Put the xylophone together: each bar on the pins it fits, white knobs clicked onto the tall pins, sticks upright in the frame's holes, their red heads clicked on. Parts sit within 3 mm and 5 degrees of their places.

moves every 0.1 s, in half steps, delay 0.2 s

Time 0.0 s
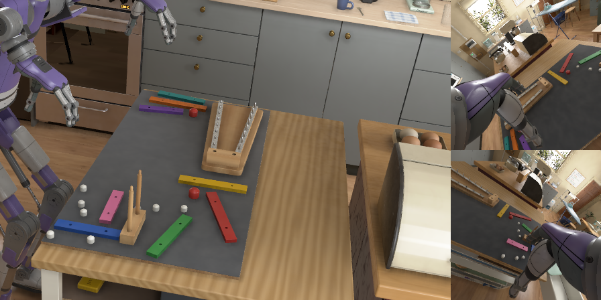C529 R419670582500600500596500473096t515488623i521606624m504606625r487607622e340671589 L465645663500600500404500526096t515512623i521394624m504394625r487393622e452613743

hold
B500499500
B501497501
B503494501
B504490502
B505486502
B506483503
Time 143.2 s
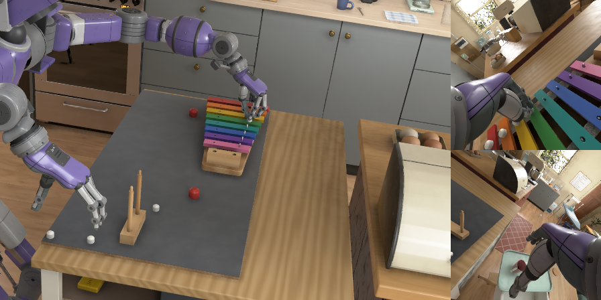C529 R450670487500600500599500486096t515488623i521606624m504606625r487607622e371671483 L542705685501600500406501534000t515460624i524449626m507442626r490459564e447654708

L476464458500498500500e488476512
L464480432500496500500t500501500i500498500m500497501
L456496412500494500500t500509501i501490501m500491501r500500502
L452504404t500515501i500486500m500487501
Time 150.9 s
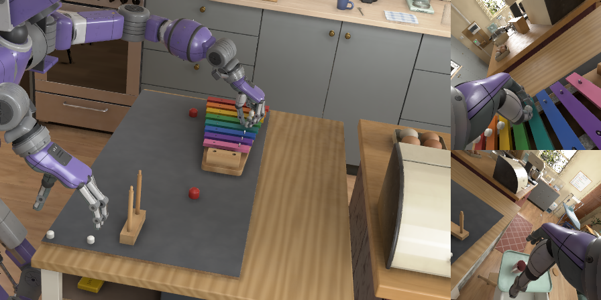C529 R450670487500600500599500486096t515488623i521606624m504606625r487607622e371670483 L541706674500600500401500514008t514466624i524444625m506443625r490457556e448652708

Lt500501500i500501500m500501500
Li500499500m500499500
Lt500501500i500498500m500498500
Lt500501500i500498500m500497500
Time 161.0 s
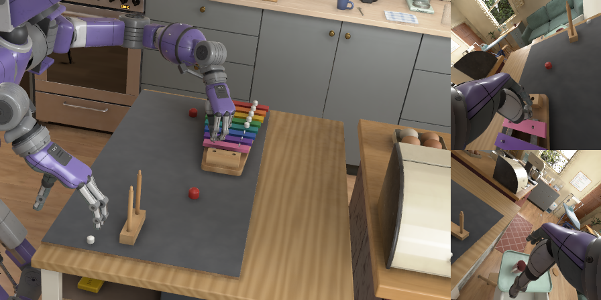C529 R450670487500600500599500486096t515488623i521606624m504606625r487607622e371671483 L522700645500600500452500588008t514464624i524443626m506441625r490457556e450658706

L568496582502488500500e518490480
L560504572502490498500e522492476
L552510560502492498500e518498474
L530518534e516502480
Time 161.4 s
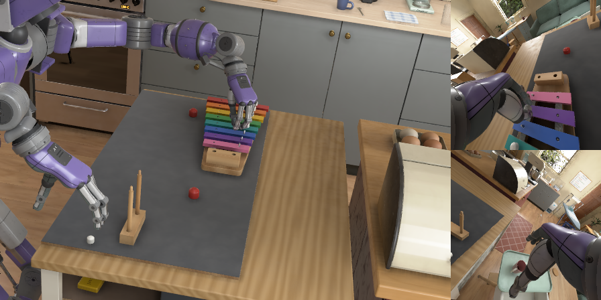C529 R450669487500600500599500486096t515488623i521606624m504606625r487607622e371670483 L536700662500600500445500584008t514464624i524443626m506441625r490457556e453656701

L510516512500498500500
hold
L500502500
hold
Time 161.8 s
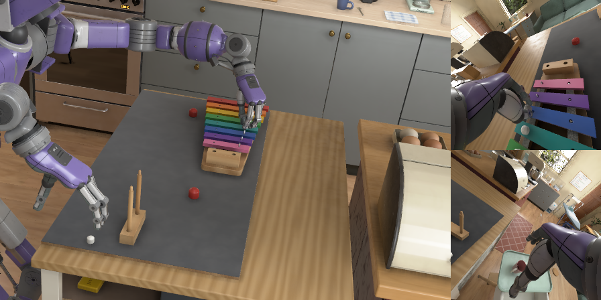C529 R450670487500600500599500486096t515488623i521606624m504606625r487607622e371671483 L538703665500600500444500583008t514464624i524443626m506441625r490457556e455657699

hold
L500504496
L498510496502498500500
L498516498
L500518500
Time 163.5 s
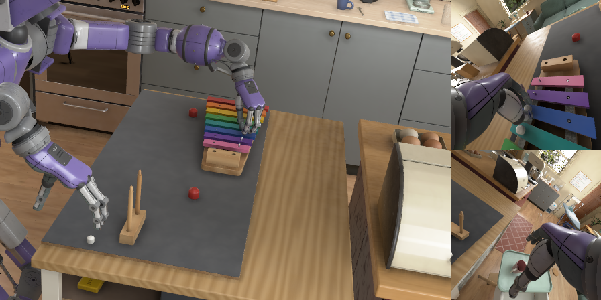C529 R450670487500600500599500486096t515488623i521606624m504606625r487607622e371671483 L538706664500600501443499582015t514468625i524439626m506437625r490457556e455659699

Lr500501505
Lm501500500r500501506
L502496500r500501505
L502490500t500497500i500504500m500502500r500501504
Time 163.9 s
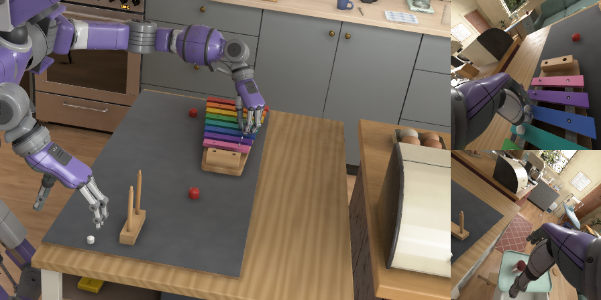C529 R450670487500600500599500486096t515488623i521606624m504606625r487607622e371671483 L538706664500600501443499582017t515469625i524437626m506437625r490459562e455659699

L500486502t500494500i500506500m500505500
L498488502i499506500
L500492502t500495500i499506500m500505500r500500501
Lt500495500i500506500m500505500
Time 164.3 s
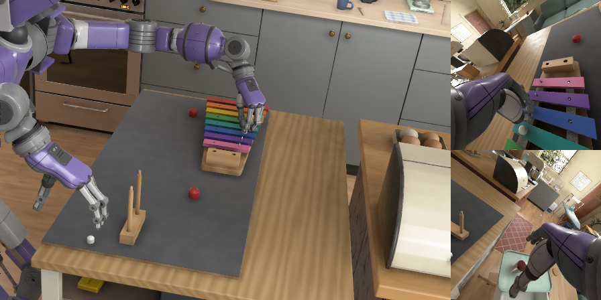C529 R450670487500600500599500486096t515488623i521606624m504606625r487607622e371671483 L538704664500600501443499582008t515464625i524442626m506441625r490460566e455658699

L500502500t500495500i500506500m500505500
L500506500t500495500m500505500
L500518502t501492497i499506498m500504498r500500499
L500532502t501492497
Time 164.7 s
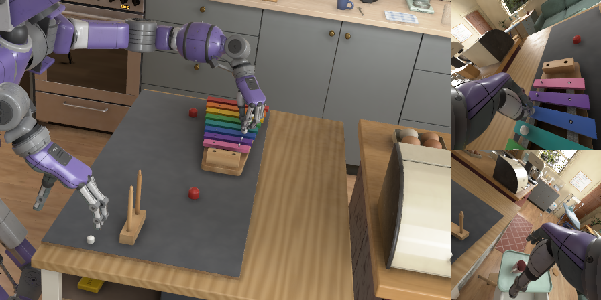C529 R450670487500600500599500486096t515488623i521606624m504606625r487607622e371671483 L539704664500600500443500582000t515460625i524449626m506446626r490460566e455658699

L500540504t501490497i499504498m500505498r500500498
L498546504t501489497i498505498r500500498
L498546504t501491497m499504499
hold
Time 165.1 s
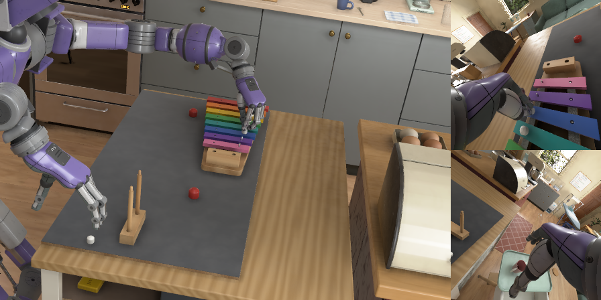C529 R449669487500600500599500486096t515488623i521606624m504606625r487607622e371671483 L539704664502600499443502582000t514460625i524450625m507446624r490460564e455659698

L498546506
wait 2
L498512504
L492482500
L478468488t501491498i499505498
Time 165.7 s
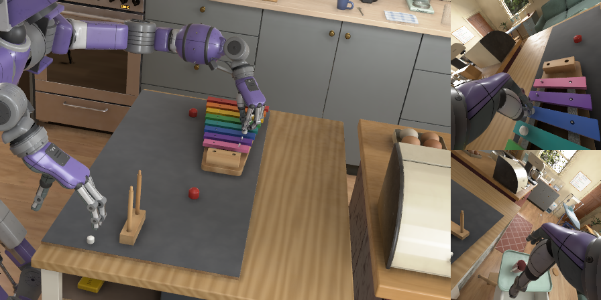C529 R450670487500600500599500486096t515488623i521606624m504606625r487607622e371671483 L539704664502600500443501582000t514460624i523449626m506446624r490460564e455658698

L460464474m500503499
L436476456t501498499i500499500m501499500e464486544
L420490442t501509500i501489501m501491501r500500501e458486548
L414500438t501516500i500487500m500486500r500500502
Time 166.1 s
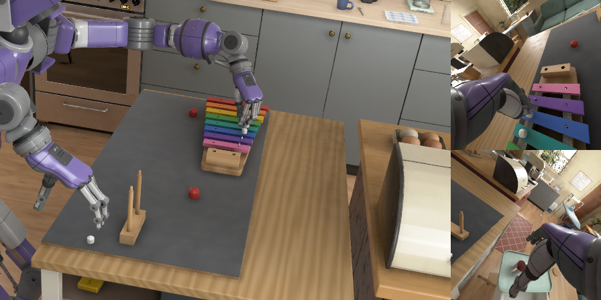C529 R450669487500600500599500486096t515488623i521606624m504606625r487607622e371670483 L532699660500600501443499582000t514456624i524450625m506448625r490460564e450656705

L412502438t500516501i500486500r500500502
L410500438m500493500
L410502436498502500500t500504500
L412502434
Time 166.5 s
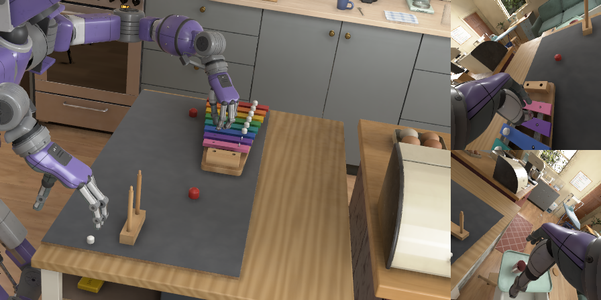C529 R450669487500600500599500486096t515488623i521606624m504606625r487607622e371670483 L514698647500600501443499582022t515472624i524435626m506434625r490460566e442655713

L412502434
L416500432
L418502426
L424504422e528502476
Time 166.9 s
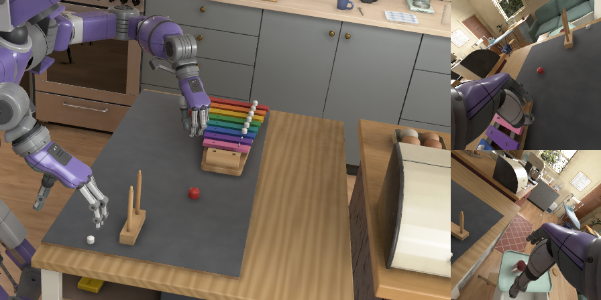C529 R450669487500600500599500486096t515488623i521606624m504606625r487607622e371670483 L494698633501600501444500583026t515474624i524433626m506433625r490460566e440655715

L430506420e540504462
L434506414e550508452
L440508410
L446510406
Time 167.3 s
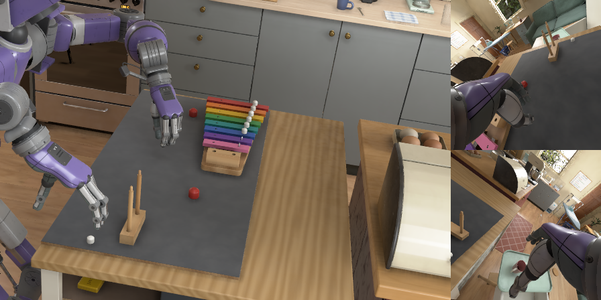C529 R450670487500600500599500486096t515488623i521606624m504606625r487607622e371670483 L476699613501600500444500583026t515474624i524433626m506433625r490460566e449656707

L450510402
L460510402
L464512400e550514390
L470514398e540510386
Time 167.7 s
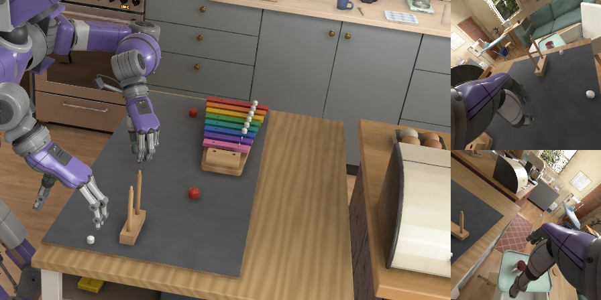C529 R450669487500600500599500486096t515488623i521606624m504606625r487607622e371670483 L467701595501600500444500583026t515474624i524433626m506433625r490460566e462661687

L474512394e530512382
L476512396e518514386
L476514396e508512388
L476514396e500510390
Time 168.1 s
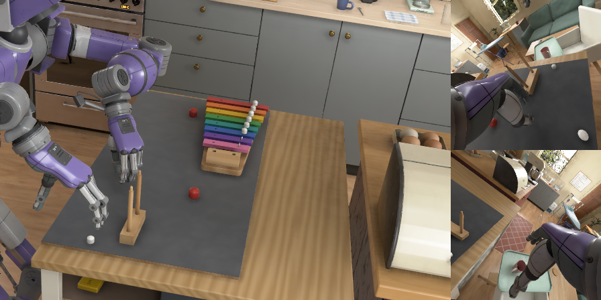C529 R450669487500600500599500486096t515488623i521606624m504606625r487607622e371670483 L459704569500600501444500583026t515474624i524433626m506433625r490460566e469663661

L476514396e492510394
L476516398e484510398
L478516400e478508404
L482520422e478510428
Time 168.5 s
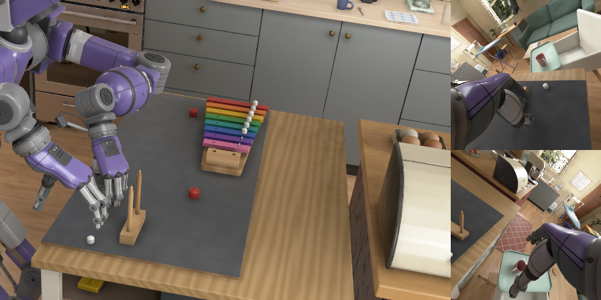C529 R450670487500600500599500486096t515488623i521606624m504606625r487607622e371670483 L455707549500600501444499583026t515474624i524433626m506433625r490460566e467665637

L488522448e482510454
L496514474
hold
hold
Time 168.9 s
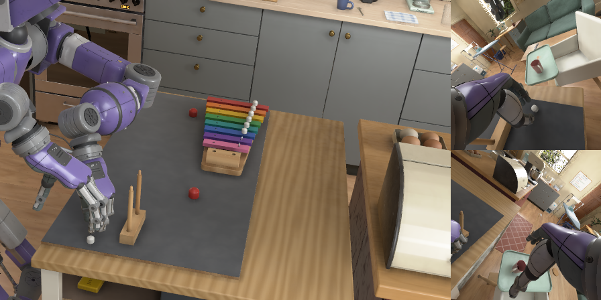C529 R450669487500600500599500486096t515488623i521606624m504606625r487607622e371670483 L451711534500600501444500583026t515474624i524433626m506433625r490460566e463667625

hold
hold
L502514500
L502528498500500502500t500498500i500504499m500502500
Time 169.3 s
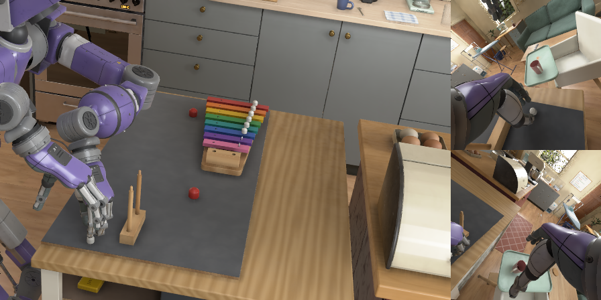C529 R450670487500600500599500486096t515488623i521606624m504606625r487607622e371671483 L451711533500600500444500583026t515474624i524433626m506433625r490460566e463667625

L502532498t500495500i500506499m500504500
L502524500m500504500
L500516502t500496500i500504500m500504500
Lt500497500i500503500m500504500
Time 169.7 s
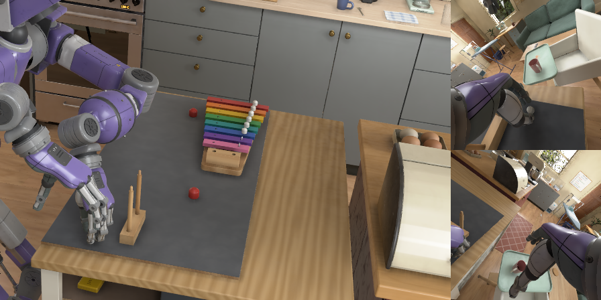C529 R450670487500600500599500486096t515488623i521606624m504606625r487607622e371671483 L452716533500600500444499583019t515471624i524437625m506435625r490460566e463670626

Lt500496500i500504500m500504500
Lt500496500i500504500m500505500
Lt500498500i500504500m500505500
Li499500500m500501500
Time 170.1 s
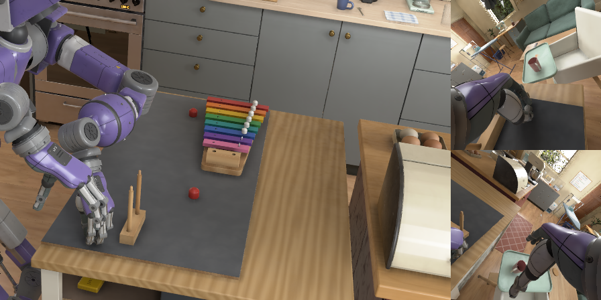C529 R450670487500600500599500486096t515488623i521606624m504606625r487607622e371671483 L452718533500600500444500583011t515467624i524442625m506441625r490460566e463671626

L500496500t500494498i499501499m500501499r500500499
L502476506t501489497i499503499m500503498r500500497
L506454520t501488496i499505498m499505497
L514458556r500500497e524474552
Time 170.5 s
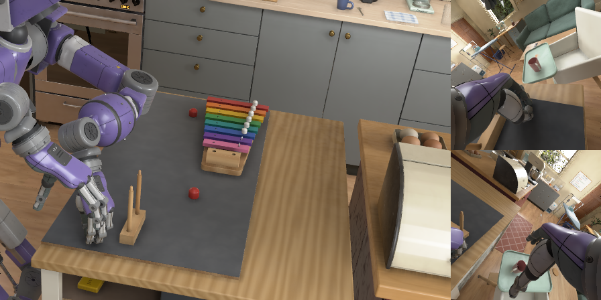C529 R450670487500600500599500486096t515488623i521606624m504606625r487607622e371671483 L452715534500600500444500583009t515465624i524442625m507441625r490460564e463670626

L520472590i499506498m500506498r500500497
L524482606
L524486608500500500500r500500497
L524488608e508490614
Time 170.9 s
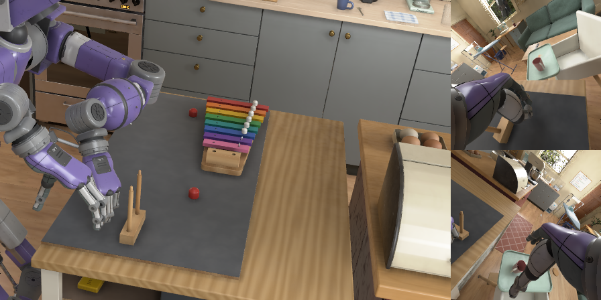C529 R450670487500600500599500486096t515488623i521606624m504606625r487607622e371671483 L456708550500600500444500583008t515465624i524442625m506441625r490460561e468666642

L524488606r500499497e500484612
L526488610e490484618
L528488608e478484618
L532488604r500499499e468482616
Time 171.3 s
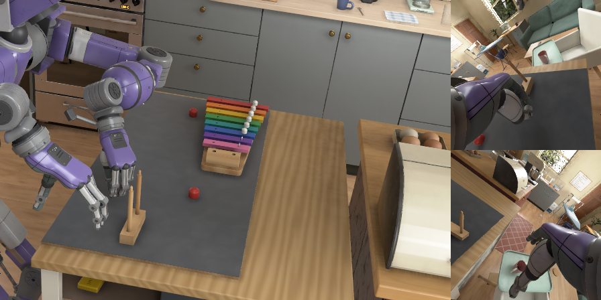C529 R450670487500600500599500486096t515488623i521606624m504606625r487607622e371671483 L460706571500600499444501583008t515465624i524442625m507442625r490459558e468664668

L538490602
L544490600
L550490596
L558492592
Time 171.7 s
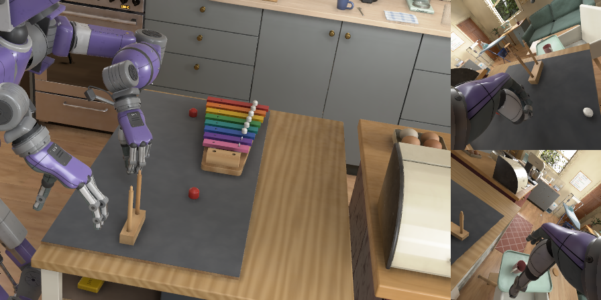C529 R450670487500600500599500486096t515488623i521606624m504606625r487607622e371671483 L468703594500600499444501583008t515465624i524442625m507442625r490458556e459660693

L564494588
L572496584e454480554
L576496580
L582496576
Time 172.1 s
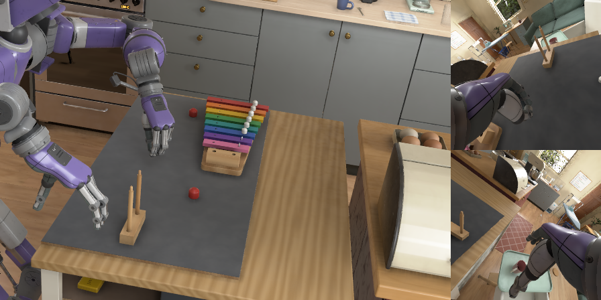C529 R450670487500600500599500486096t515488623i521606624m504606625r487607622e371671483 L481702614500600500444500583008t515465624i524442625m507442625r490458556e447657708

L586498570
L590500564
L592500562502500498500
L594500560
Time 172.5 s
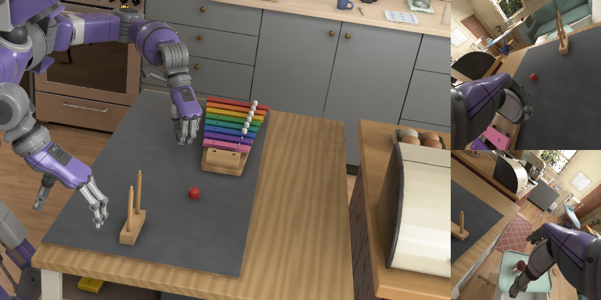C529 R450670487500600500599500486096t515488623i521606624m504606625r487607622e371671483 L501701632499600499444500583008t515465624i524442625m507442625r490458556e444655711

L594498560
L592500558e528498472
L590500558e532496466
L582500554
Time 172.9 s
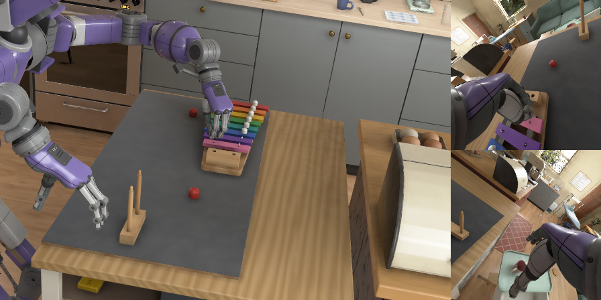C529 R450670487500600500599500486096t515488623i521606624m504606625r487607622e371671483 L519701643500600500444500583008t515465624i524442625m507442625r490458556e449656707

L570502546
L542508528
L512512510
L500508502
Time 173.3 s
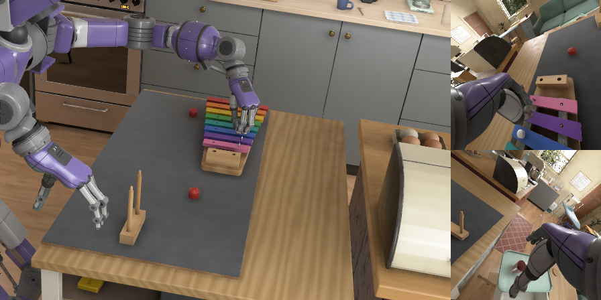C529 R450670487500600500599500486096t515488623i521606624m504606625r487607622e371670483 L536701654500600500444500583008t515465624i524442625m507442625r490458556e456656699

hold
hold
L502506498
L502512496t501490497m499506496r500499499
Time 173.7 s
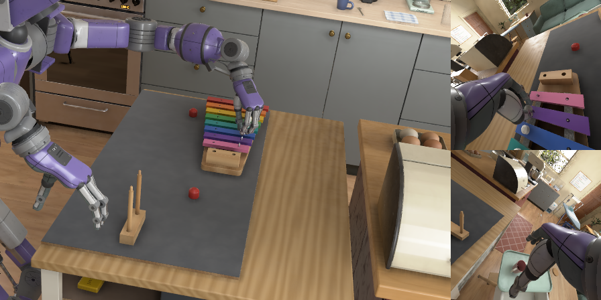C529 R450670487500600500599500486096t515488623i521606624m504606625r487607622e371671483 L536702654500600500444500583008t515465624i524442625m507442625r490458556e455657699

L500518496
L500520500
L500512500
hold
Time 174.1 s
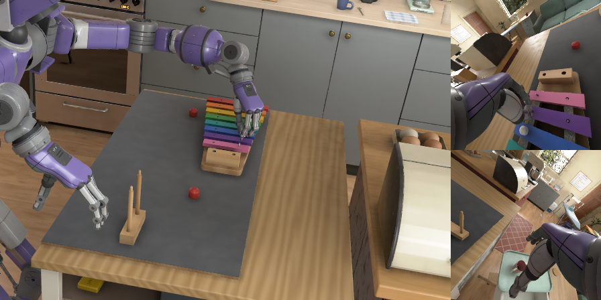C529 R450670487500600500599500486096t515488623i521606624m504606625r487607622e371671483 L536705654500600500444500583008t515465624i524442625m506442624r490457556e455658698

L500500500t500490497m500505498
hold
L500500500498500502500t500492498i499504499m500503499
Lt500497499i500501499m500501499
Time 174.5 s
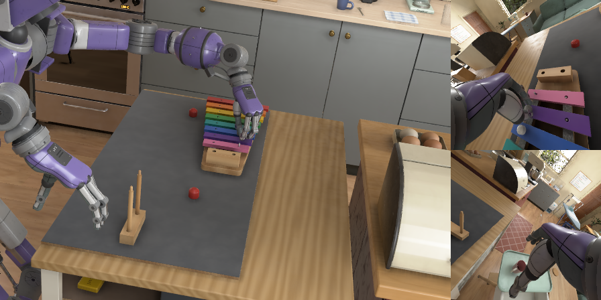C529 R450670487500600500599500486096t515488623i521606624m504606625r487607622e371670483 L536706654500600500444500583008t515465624i524442625m506442624r490457555e455659698

L500500500500500500500t500501500i500499500m500500499
Lm500499500
Lt501502500i500498500m500498500
Li500498500
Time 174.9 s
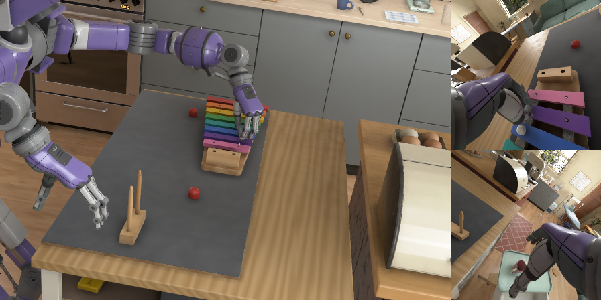C529 R450670487500600500599500486096t515488623i521606624m504606625r487607622e371670483 L536706654500600500444500583011t515467624i524441625m506441624r490457555e456659698

Li500498500
Lt500501500i500498500r500501502
Lm500499501r500501505
L500496500i500499500m500498501r500501505
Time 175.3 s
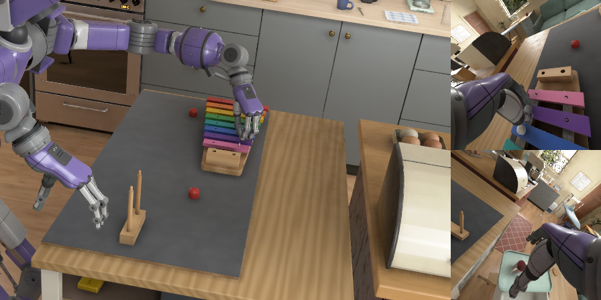C529 R450670487500600500599500486096t515488623i521606624m504606625r487607622e371670483 L536706654500600500444500583014t516468624i524439625m506439624r490457556e456659698

L500490500t500497500i500502500m500501501r500502508
L500486502t500495500i500504500m500504500
L498486504i500504500m500505500
Lt499496500i500504500m500505500
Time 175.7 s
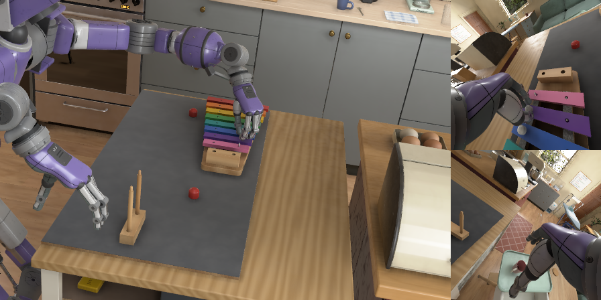C529 R450670487500600500599500486096t515488623i521606624m504606625r487607622e371670483 L536705654500600500444500583011t516466624i524440625m506440625r490460565e456658698

Lt499496500i500504500m500505500
L500502498t500496500i500504500m500505500
L500506500t500496500i500505500m500506499
L500520502t500496500i500505500
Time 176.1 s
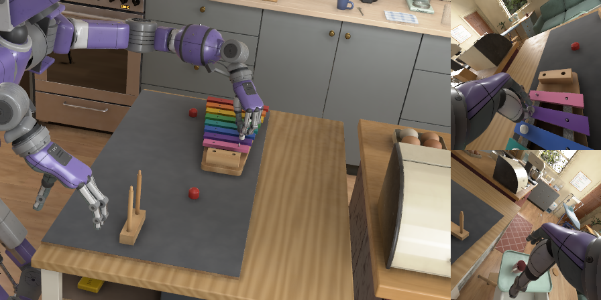C529 R450670487500600500599500486096t515488623i521606624m504606625r487607622e371670483 L536703654500600500444500583001t515461624i524445625m506445626r490460566e455658699

L500532502t501494498i499503499m500504498
L498540502t503474488i496512494m499513493r500500498
L498546502t502480492i497509496m499509496r500500497
L498546504t502483493i498508496m500507497r500500497
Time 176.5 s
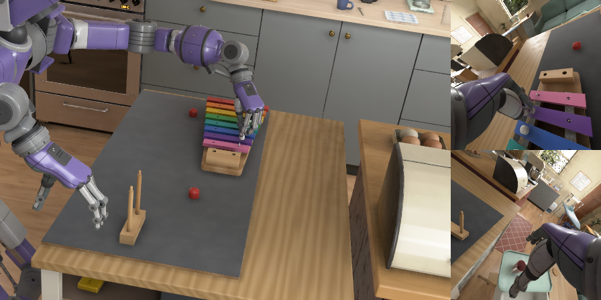C529 R450669487500600500599500486096t515488623i521606624m504606625r487607622e371670483 L537704654501600499443502582000t515459624i524448625m506449624r490460566e455659698

Lt502483493i498510496m500505497r500499498
Lt502488496i498507497m500503499
Lt501494498i498505498m500501500
L500538500
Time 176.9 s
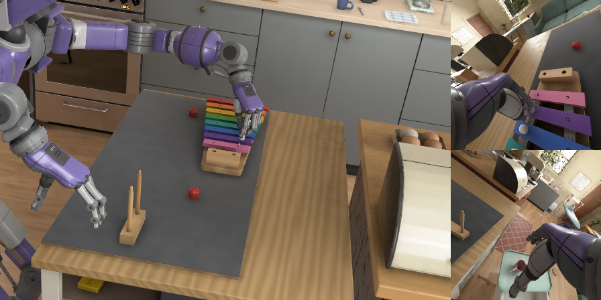C529 R449670487500600500599500486096t515488623i521606624m504606625r487607622e371671483 L537705654501600498443502582000t515458623i525446625m506452623r490459562e455659698

L498510500e500492502
L494480496
L484466482502494502500t500494499i499505499m500501500r500501501
L470464466500488500500t500495499
L450478446500484500500t500500499i500498500m500497500r500500502
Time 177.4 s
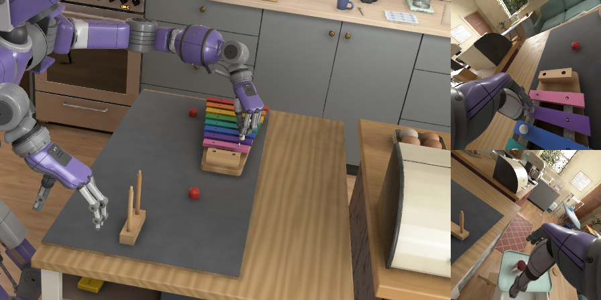C529 R451670487500600500599500486096t515488623i521606624m504606625r487607622e371670483 L535701653499600500442500582000t516457624i524448625m506451624r490459562e455656700

L440490430500478500500t499509500i500491500m501489501r500500502
L434498422500474500500t499515501i501485501m500484501r500500503
L430500420498474500500t499515501i500487500m500486501
L428500420498476500500e500490502
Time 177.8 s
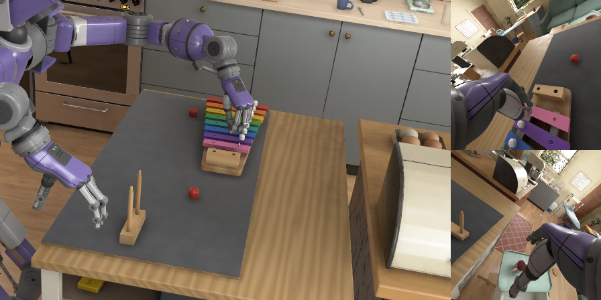C529 R450669487500600500599500486096t515488623i521606624m504606625r487607622e371670483 L525698641500600501432500573004t515462624i524443625m506443625r490459564e451654705

L430500422498474500500
L428504422500474502500
L426504428500474502500
L420506432500474502500
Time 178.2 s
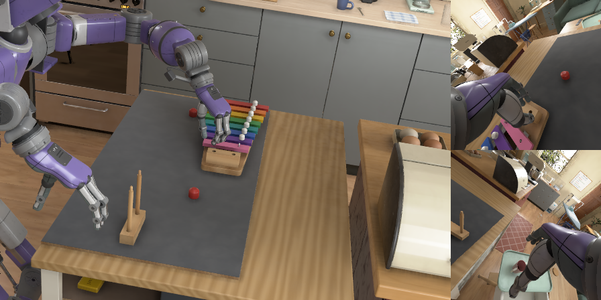C529 R450670487500600500599500486096t515488623i521606624m504606625r487607622e371671483 L509698624501600500419501559026t515474624i524432625m506433626r490460566e453653703

L416508434498474500500
L414510436498474500500e534506446
L414512442500474502500e538506434
L412514448500474502500e538510424
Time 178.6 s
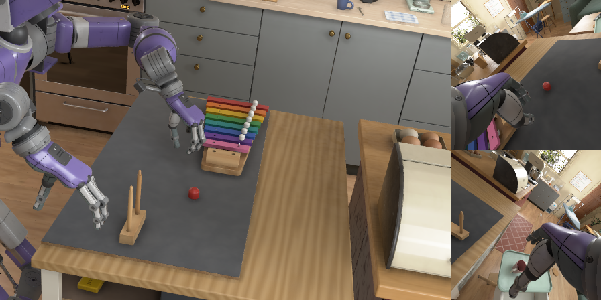C529 R450669487500600500599500486096t515488623i521606624m504606625r487607622e371670483 L492700609501600500409501542027t515474624i524432625m506433626r490460566e459655693

L408516452500474502500e536518412
L406514456500474502500e532516400
L404516458500474500500e532496392
L404518460500474500500e526472376
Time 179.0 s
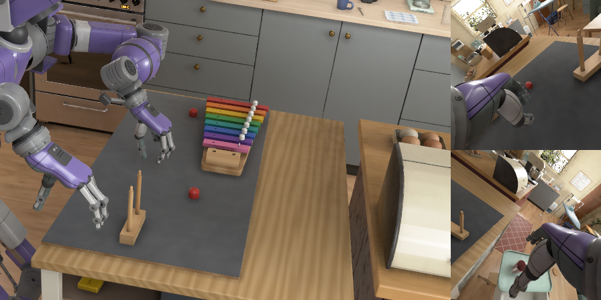C529 R450669487500600500599500486096t515488623i521606624m504606625r487607622e371670483 L472702598500600500403500524027t515474624i524432625m506433626r490460566e467658675

L404518460502476502500e516460366
L406518462502476502500e502462360
L410520466500476502500e488472366
L430524472500480500500e482492392
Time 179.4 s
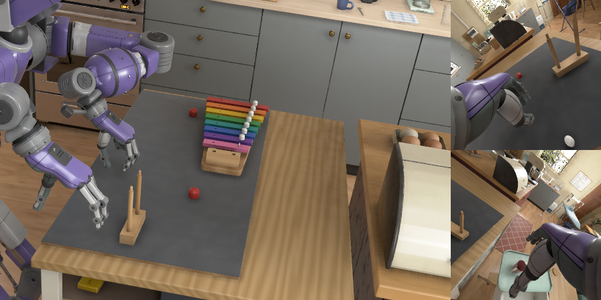C529 R450669487500600500599500486096t515488623i521606624m504606625r487607622e371670483 L451706589500600500400500506027t515474624i524432625m506433626r490460566e470651646

L452524480500486500500
L476516490
L494504498
hold
